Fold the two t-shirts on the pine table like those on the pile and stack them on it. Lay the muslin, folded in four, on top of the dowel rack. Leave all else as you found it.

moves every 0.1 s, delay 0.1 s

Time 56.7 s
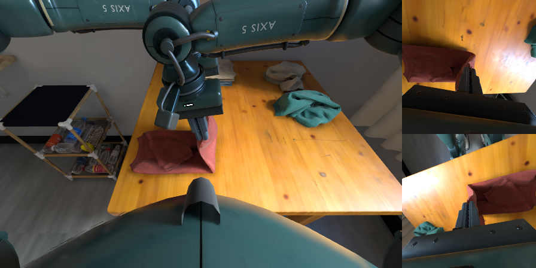C550 R500575314521598500402521503003e563513312 L500575348521598500598479497003e423514311 E500550

R505500505 L505500505 B495504500
R503500503 L503500503 B497503500
L502500501
R502500501 L503500501 B500501500
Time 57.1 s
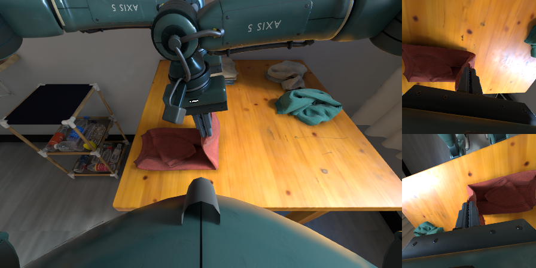C550 R502575316521598500402521503003e565513312 L502575350521598500598479497003e426515311 E500550

R504500501 L504500502 B499503500
R506500501 L505500502 B499505500
R507500501 L507500501 B498507500
R509500503 L509500502 B498509500
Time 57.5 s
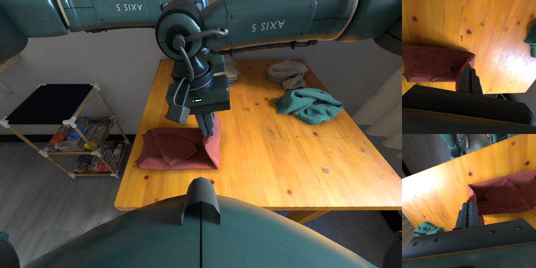C550 R504575316521598500402521503003e567513312 L504575351521598500598479497003e428515312 E500550

R511500503 L511500503 B497511500
R512500503 L512500503 B497513500
R513500503 L513500503 B496514500
R514500503 L514500503 B496514500
